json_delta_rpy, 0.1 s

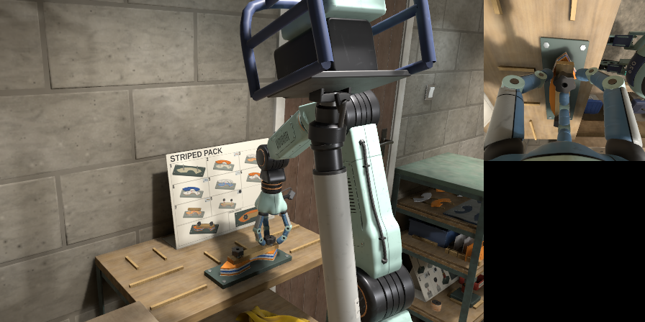R 348 -131 923, -1 0 -100, -82 57 1, 41, tips 0 -28 147, 24 14 146, -25 14 147. Base. Camera -340 767 1480, 64 -72 -27, -74 -67 2

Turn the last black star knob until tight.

{"arm": {"grip": 0.24, "thumb": {"thumb_x": 0.0, "thumb_y": 6.0, "thumb_z": 0.0}, "index": {"index_x": -4.1, "index_y": -2.1, "index_z": 0.0}, "middle": {"middle_x": 4.2, "middle_y": -1.3, "middle_z": 0.1}}}
